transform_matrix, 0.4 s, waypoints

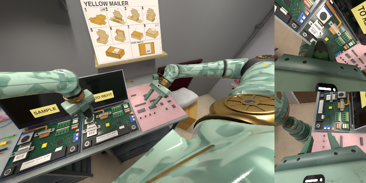R 333 -295 164, 0 71 -71, 100 -1 0, 49. L 448 12 179, -2 1 -100, 27 -96 -1, 33. Base. Head -36 46. Camera 112 -47 587, 56 -41 -72, -59 -81 0
right matrix: 0.006 1.000 0.003 0.333 0.709 -0.006 0.705 -0.295 0.705 -0.002 -0.709 0.164; gripper: 0.049
left matrix: 0.963 0.268 -0.018 0.448 0.269 -0.963 0.008 0.012 -0.015 -0.012 -1.000 0.179; gripper: 0.033
base: 0.000 0.000 0.000
head: -0.627 0.803

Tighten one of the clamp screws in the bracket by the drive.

right matrix: 0.006 1.000 0.004 0.333 0.709 -0.006 0.705 -0.295 0.705 -0.001 -0.709 0.164
left matrix: 0.999 -0.052 -0.013 0.448 -0.052 -0.999 0.013 0.012 -0.014 -0.012 -1.000 0.172; gripper: 0.023
head: -0.624 0.803
